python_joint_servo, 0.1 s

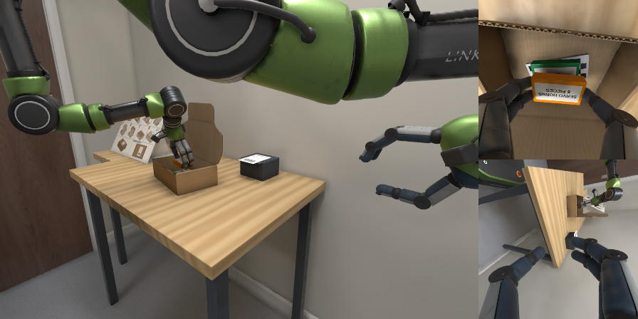R joints 39 40 54 17 -108 -128, 552 -448 204, -3 88 -47, -1 47 88, 39, tips 0 -29 145, 12 28 147, -12 27 146. L joints -14 -2 103 -42 -98 -78, 485 205 82, 22 1 -98, -3 100 1, 69, tips 0 43 145, 12 -44 146, -12 -43 146. Torso joints 668. Base. Camera 164 -599 325, 57 78 -28, 81 -59 0
right.servo_j([0.688, 0.699, 0.938, 0.302, -1.883, -2.230])
right.gripper.move(0.039)
right.move_thumb(0.000, -0.029, 0.145)
right.move_index(0.012, 0.028, 0.147)
right.move_middle(-0.012, 0.027, 0.146)
left.servo_j([-0.241, -0.039, 1.796, -0.740, -1.718, -1.353])
left.gripper.move(0.069)
left.move_thumb(0.000, 0.043, 0.145)
left.move_index(0.012, -0.044, 0.146)
left.move_middle(-0.012, -0.043, 0.146)
torso.move(0.668)
base.move(0.000, 0.000, 0.000)

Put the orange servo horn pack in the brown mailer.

right.servo_j([0.688, 0.700, 0.936, 0.302, -1.882, -2.230])
right.move_middle(-0.012, 0.028, 0.146)
left.servo_j([-0.243, -0.044, 1.716, -0.728, -1.653, -1.292])
left.gripper.move(0.054)
left.move_thumb(0.000, 0.026, 0.143)
left.move_index(0.012, -0.031, 0.145)
left.move_middle(-0.012, -0.026, 0.145)
